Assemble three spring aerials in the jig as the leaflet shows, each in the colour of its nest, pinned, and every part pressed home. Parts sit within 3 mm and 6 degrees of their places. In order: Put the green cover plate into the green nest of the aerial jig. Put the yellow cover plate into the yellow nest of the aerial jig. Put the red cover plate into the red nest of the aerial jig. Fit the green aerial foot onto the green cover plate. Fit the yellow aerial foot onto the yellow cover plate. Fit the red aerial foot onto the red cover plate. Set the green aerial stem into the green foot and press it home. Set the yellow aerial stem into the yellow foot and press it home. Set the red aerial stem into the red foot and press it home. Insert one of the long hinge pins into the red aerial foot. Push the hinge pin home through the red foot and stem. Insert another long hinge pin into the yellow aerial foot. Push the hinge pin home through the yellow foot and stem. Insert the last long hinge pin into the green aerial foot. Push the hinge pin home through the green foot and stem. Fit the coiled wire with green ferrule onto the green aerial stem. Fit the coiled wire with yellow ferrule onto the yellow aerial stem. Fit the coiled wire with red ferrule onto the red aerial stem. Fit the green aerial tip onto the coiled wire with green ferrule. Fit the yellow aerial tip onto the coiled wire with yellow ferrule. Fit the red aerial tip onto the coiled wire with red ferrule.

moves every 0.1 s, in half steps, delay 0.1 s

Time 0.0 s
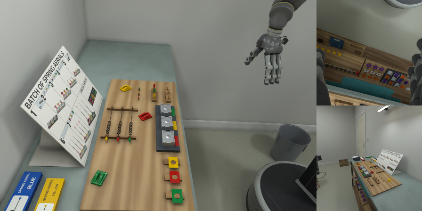C538 R635632505500600500533500406152t500408676i530590678m500590678r470590678e691483487

hold
Ri500503499r500503499
Ri500513494r500513494
Ri500520490r500520490
Ri500528483r500528483
Ri500522485r500522485
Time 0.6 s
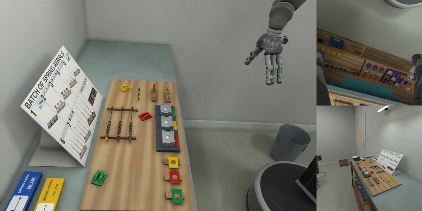C538 R635632505500600500533500406152t500408676i530610669m500590678r470610669e691483487

Ri500512491r500512491
Ri500506494r500506494
hold
Ri500503497r500503497
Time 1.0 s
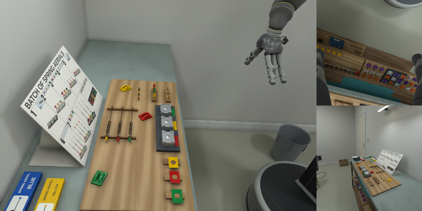C538 R635632505500600500533500406152t500407676i530621660m500590678r470621660e691483487

Ri500503497r500503497 B505500500
Ri500503497r500503497 B518500500
Ri500503497r500503497 B534500500
Ri500503497r500503497 B544500501
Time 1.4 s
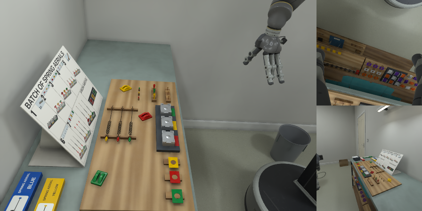C538 R629632503500600500533500406152t500407676i530619662m500590678r470619662e684483485

Ri500503497r500503497 B546500501
Ri500503497r500503497 B540500500
Ri500503497r500503497 B527500500
Ri500504497r500504497 B512500500
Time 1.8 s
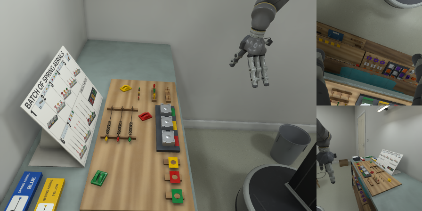C538 R612632496500600500533500406152t500407676i530617664m500590678r470617664e668483479

B508500497
B517500491
Ri500505496r500505496 B530500484
Ri500505496r500505496 B541499479
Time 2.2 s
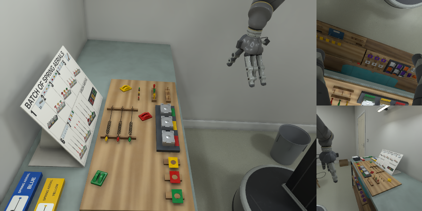C538 R607632497500600500531500405152t500407676i530621661m500590678r470621661e661483478

R496502499i500504496r500504496 B550499474
B557499472
Ri500503497r500503497 B561498470
Ri500503497r500503497 B564498467
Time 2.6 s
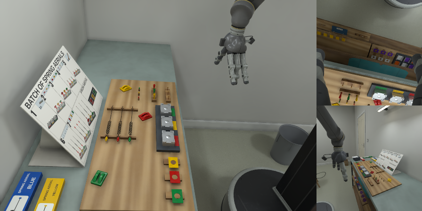C538 R588632500500600500523500403152t500407676i530621660m500590678r470621660e641483477

B565498468
B562498470
B557498472
Ri500503497r500503497 B551499475
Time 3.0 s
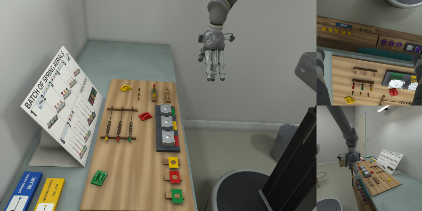C538 R567632506500600500513500401152t500407676i530621661m500590678r470621661e618483478

B542499480
B532499484
Ri500503497r500503497 B521499489
B509500496
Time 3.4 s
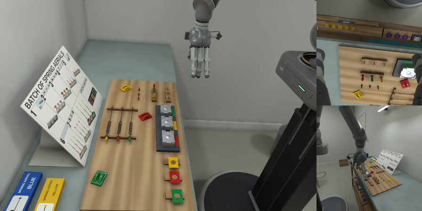C538 R556632510500600500508500400152t500407676i530619662m500590678r470619662e605483479

Ri500503497r500503497
Ri500503497r500503497
Ri500503497r500503497
Ri500503497r500503497
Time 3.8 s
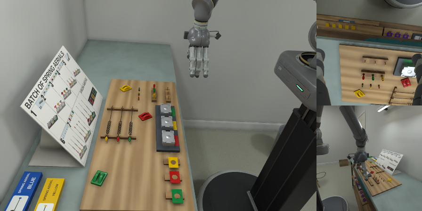C538 R556632510500600500508500400152t500407676i530617664m500590678r470617664e605483479

hold
Ri500505496r500505496
Ri500506495r500506495
hold
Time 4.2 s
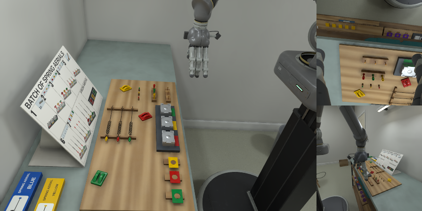C538 R556632510500600500508500400152t500407676i530618663m500590678r470618663e605483479

Ri500505496r500505496
R500500496t500503500i500506494m500497500r500506494
R495504472500508500500t500512500m500489500
R490508445500518500500m500489500
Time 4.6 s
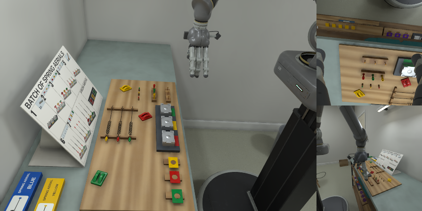C538 R556633508500600500506500400151t500412677i530623658m500586679r470623658e604483478

R485512421500524500500t500510499m500490499
R486514409500528500500t500508499m500490499
R486514405500530500500t500507500m500489500
R484512405500530500500t500507500m500488500
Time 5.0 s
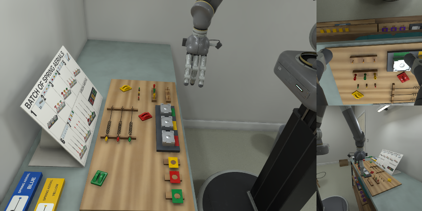C538 R553636489500600500485500401124t500423676i530624657m500571678r470624657e598481468

R484514405500530500500t500507500m500488500
R484514405500528500500t500507500m500488500
R486514405500528500500t500507500m500488500
R486514405498530500500t500508499m500488500
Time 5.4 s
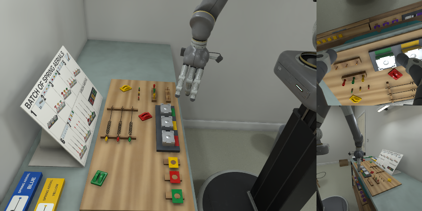C538 R550639468500600501463501407102t500431676i530624657m500557678r470624657e591481455

R484514405498530500500t500509499m500488497
R484514407500528500500t500509500m500488492
R484514405500528500500t500509500m500487486
R486514405500530500500t500510500m500488485
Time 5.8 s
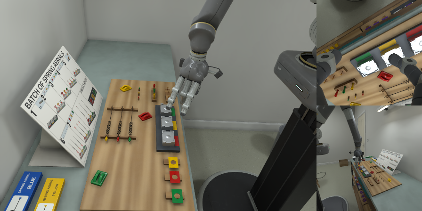C538 R546642447500600500443501418076t500440676i530624657m500540670r470624657e585482441

R484514405498528500500t500510500m500489490
R484514407498528500500t500510497m500497495
R484514405500530500500t500512490m500498499
R484514405500530500500t500512486m500497499
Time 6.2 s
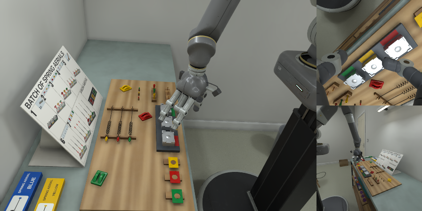C538 R543645426500600500425501433055t500453673i530624657m500532660r470624657e582485426

R486514405500528502500t500512485m500497500e494518422
R484514407498528502500t500511490e498518422
R484514405498528500500t500505499i500499501m500497499r500499501e498520428
R484514405500528500500t500505502i500497503m500486494r500497503
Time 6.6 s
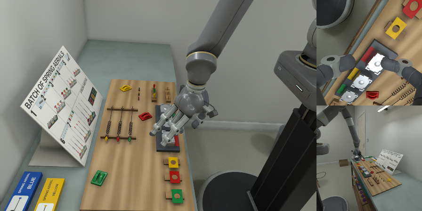C538 R540648405500600500413500452038t500467658i530624657m500529660r470624657e581489409

R484514407500530500500t500497501i500501500m500500501r500501500
R486514405498530500500t500499498m500503502
R484514405500528502500t500502498i500501499m500507503r500501499
R484514405500528502500
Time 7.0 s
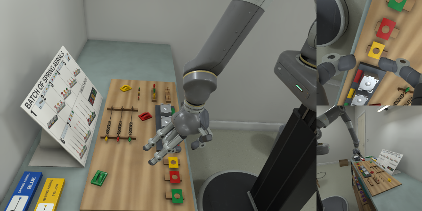C538 R537652384500600500404500473037t500467659i530625657m500527660r470625657e583495392

R484514405498528500500t500502499
R484514411498528500500m500501500
R488512423500524502500
R491508439500518502500
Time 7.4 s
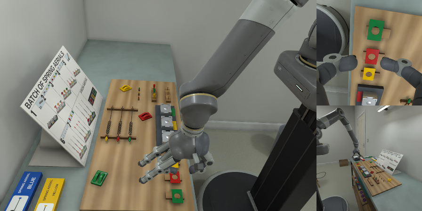C538 R534655365500600500400500494036t500469658i530624657m500529660r470624657e586503379

R496504466
R497502492498502500500
hold
hold
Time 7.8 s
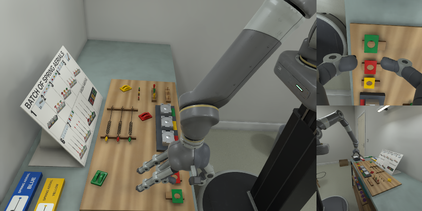C538 R533655361500600500400500498037t500469658i530624657m500529660r470624657e587505376

R498516500
R496536500
R494548503500502500500
R494550501
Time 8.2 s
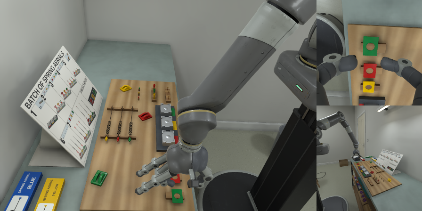C538 R532662361500600500400500498037t500469658i530624657m500529660r470624657e583509375

R496552500
R496548502
R498538502
R500526500
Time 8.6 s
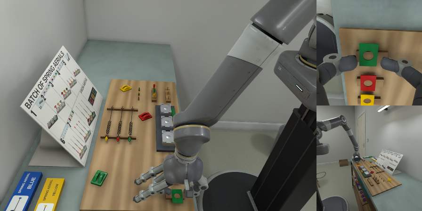C538 R531672361500600500400500499037t500469658i530624657m500529660r470624657e579517374

R502514500
R500504500
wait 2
Rt500505500m500496501
hold
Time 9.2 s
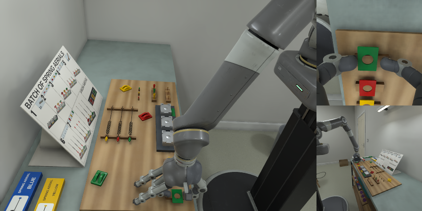C538 R531674361500600500400500499035t500469657i530624657m500528659r470624657e578518374

R502500500m500496501
Rt500503501m500496501
R500502502t500503500m500496500
R500502502m500496500
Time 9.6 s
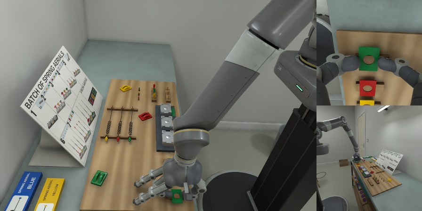C538 R532673361500600500400500498026t500473658i530624657m500523660r470624657e578518374

Rt500499500m500499500
Rt500501499i500498502m500496499r500498502
R500502502t500503498i500493506m500493497r500493506
Ri500493506m500493497r500493506
Rt500505498i500492506m500492497r500492506
Ri500492506r500492506
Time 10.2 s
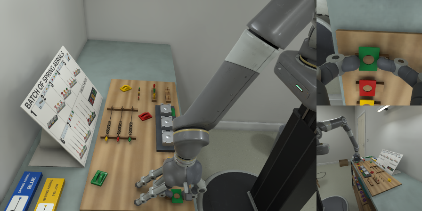C538 R531673361500600500400500498026t500473658i530619662m500523660r470619662e578518374

Ri500492506r500492506
Ri500492505r500492505
Ri500492505r500492505
R500488500i500492505r500492505
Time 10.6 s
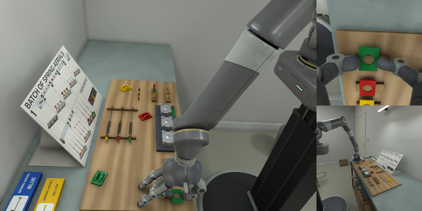C538 R531673361500600500400500498026t500473658i530609669m500523660r470609668e578518374

R502466502i500492505r500492505
R500450518i500492505r500492505
R499446546
R496458575
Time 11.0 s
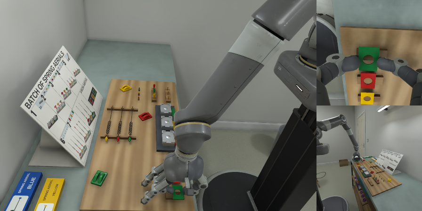C538 R532666363500600500400500498026t500473658i530600674m500522660r470601674e581510378

R496476593
R495490601
R495496603
R495498605
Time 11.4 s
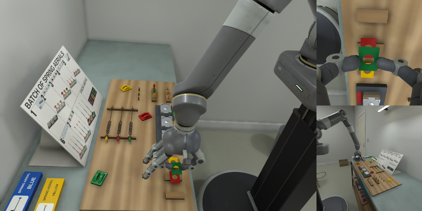C538 R530661384500600500400500498026t500473658i530598675m500522660r470599675e575504392

R495498605
R495498605502498500500
R495500605
R497500603
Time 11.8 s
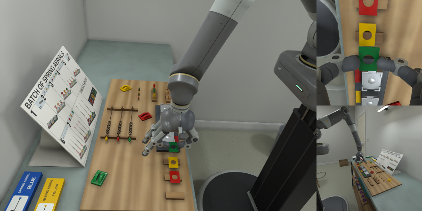C538 R529661407500600500400500497026t500473658i530598675m500522660r470599675e570502407

R497500603
R495500605
R495500605
R495502605
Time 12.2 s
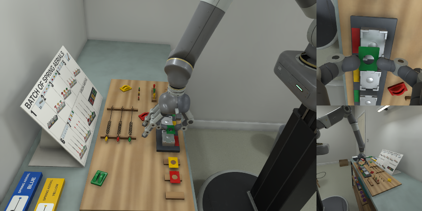C538 R528661430500600500400500497026t500473658i530598675m500522660r470599675e567501424

R495504605
R495504601
R495504599e496510561
R497504587e497510551
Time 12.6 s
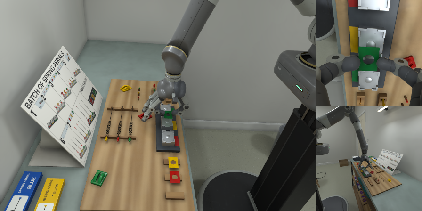C538 R526661453500600500400500497026t500473658i530598675m500522660r470599675e565503439

R499504566e498510540
R498502540
R498500516
hold
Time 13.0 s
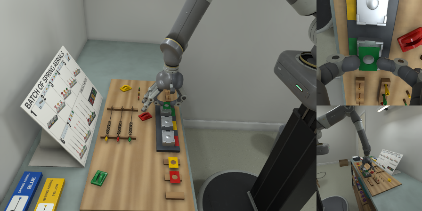C538 R526662465500600500400500498026t500473658i530598675m500522660r470599675e565505446

hold
R500500500
hold
hold
hold
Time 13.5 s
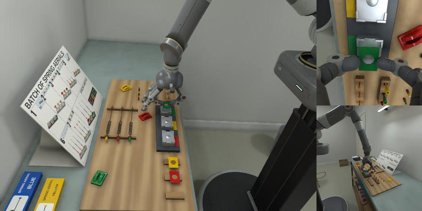C538 R525662465500600500400500498026t500473658i530598675m500522660r470599675e565505445

R500512498
R500522498
R498522498
R498516500
